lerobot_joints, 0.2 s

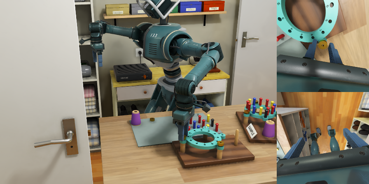R joints 102 27 -87 98 -78 97 -107, 437 -73 239, 0 0 -100, 0 -100 0, 110. L joints 6 97 -27 64 -74 75 95, 308 699 98, 0 0 -100, 82 57 0, 34. Torso joints 411. Base. Camera 859 1546 673, -36 -86 -36, -92 40 -3
{"right_j1.pos": 102.2, "right_j2.pos": 26.8, "right_j3.pos": -86.9, "right_j4.pos": 98.2, "right_j5.pos": -77.9, "right_j6.pos": 96.8, "right_j7.pos": -107.5, "right_grip.pos": 100, "left_j1.pos": 6.4, "left_j2.pos": 97.0, "left_j3.pos": -26.5, "left_j4.pos": 64.1, "left_j5.pos": -74.4, "left_j6.pos": 75.2, "left_j7.pos": 95.0, "left_grip.pos": 31, "t1.pos": 411.1, "forward.pos": 0.0, "left.pos": 0.0, "turn_left.pos": 0.0}

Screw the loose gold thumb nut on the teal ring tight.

{"right_j1.pos": 102.3, "right_j2.pos": 26.7, "right_j3.pos": -86.9, "right_j4.pos": 98.2, "right_j5.pos": -77.8, "right_j6.pos": 96.8, "right_j7.pos": -107.5, "right_grip.pos": 100, "left_j1.pos": 5.0, "left_j2.pos": 97.7, "left_j3.pos": -26.0, "left_j4.pos": 64.3, "left_j5.pos": -73.4, "left_j6.pos": 74.6, "left_j7.pos": 124.4, "left_grip.pos": 31, "t1.pos": 410.9, "forward.pos": 0.0, "left.pos": 0.0, "turn_left.pos": 0.0}
